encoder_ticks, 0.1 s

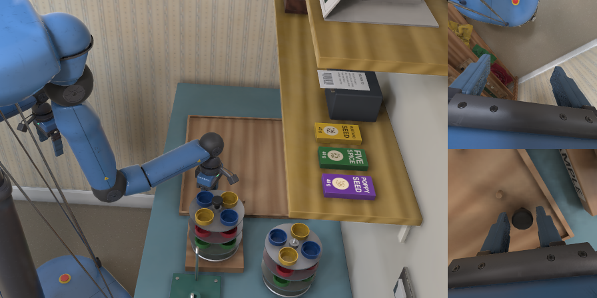R joints 17 4 100 0 -103 -127, 440 -326 878, 0 0 -100, -94 -35 0, 42. L joints -5 -43 139 0 -95 5, 181 207 906, 1 0 -100, 0 100 0, 94. Torso joints 761. Base. Camera -373 -1149 2085, 55 52 -65, 71 -70 5
2241,2088,3183,2046,872,599,42,1993,1558,3628,2049,963,2102,94,761,0,0,2048

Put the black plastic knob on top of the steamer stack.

2241,2088,3183,2046,871,599,24,1993,1558,3628,2049,963,2102,94,761,0,0,2048
